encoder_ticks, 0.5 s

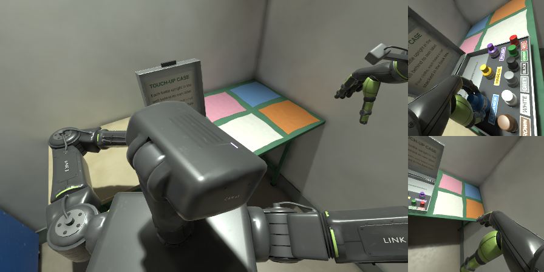R joints 24 117 20 92 116 -94 10, 315 -451 1197, 0 0 -100, 100 0 0, 96, tips 15 -12 123, 21 106 124, 4 106 125, -13 107 122, -28 104 102. L joints 91 35 -89 124 54 -80 76, 435 46 865, 3 0 -100, -96 29 -2, 32, tips 15 -21 124, 23 -70 125, 6 -68 125, -10 -43 56, -22 -42 51. Torso joints 294. Base. Camera -129 -58 1497, 73 1 -68, 1 -100 -1
2323,3377,2272,3093,3372,978,2167,96,15,-12,123,21,106,124,4,106,125,-13,107,122,-28,104,102,3079,2446,1031,3464,2660,1139,2907,32,15,-21,124,23,-70,125,6,-68,125,-10,-43,56,-22,-42,51,294,0,0,2048

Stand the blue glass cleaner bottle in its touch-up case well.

2323,3376,2272,3093,3371,978,2167,96,15,-12,123,21,106,124,4,106,125,-13,107,122,-28,104,102,3073,2445,1012,3467,2636,1148,2920,18,17,-39,120,22,-59,123,6,-61,123,-11,-44,56,-22,-42,51,294,0,0,2048
